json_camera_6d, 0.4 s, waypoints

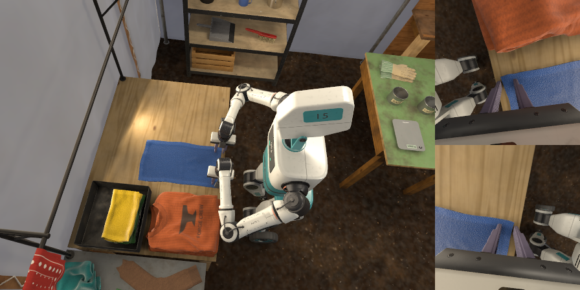R 12 31 1659, -13 44 89, 99 14 7, 34. L -3 204 1570, -13 44 89, -98 -18 -5, 34. Base. Camera 2304, 6 -45 -89
{"right": {"position": [0.012, 0.031, 1.659], "rotation": [0.089, -0.886, 0.456, 0.988, 0.136, 0.071], "gripper": 0.034}, "left": {"position": [-0.003, 0.204, 1.570], "rotation": [-0.134, 0.879, -0.458, -0.983, -0.178, -0.054], "gripper": 0.034}, "base": [0.000, 0.000, 0.000]}

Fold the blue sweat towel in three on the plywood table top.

{"right": {"position": [0.012, 0.031, 1.661], "rotation": [0.088, -0.886, 0.455, 0.988, 0.137, 0.075], "gripper": 0.028}, "left": {"position": [-0.002, 0.205, 1.571], "rotation": [-0.136, 0.879, -0.457, -0.983, -0.179, -0.051], "gripper": 0.028}, "base": [0.001, 0.000, 0.000]}
